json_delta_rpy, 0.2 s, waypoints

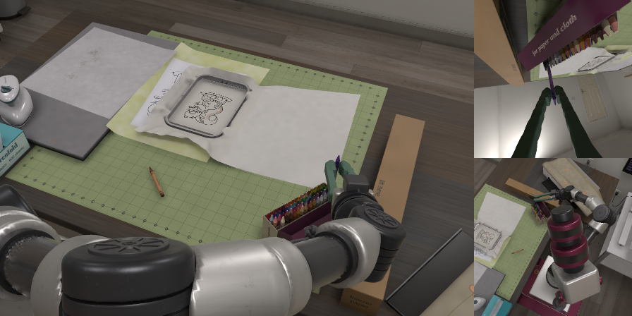R 416 -414 169, 84 31 -45, -34 94 1, 6. Camera -179 -476 808, 63 27 -73, 39 -92 0

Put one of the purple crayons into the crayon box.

{"arm": {"position": {"x": 0.4, "y": -0.3, "z": -4.7}, "rotation": {"roll": -0.1, "pitch": 0.1, "yaw": 0.3}, "grip": 0.07}}
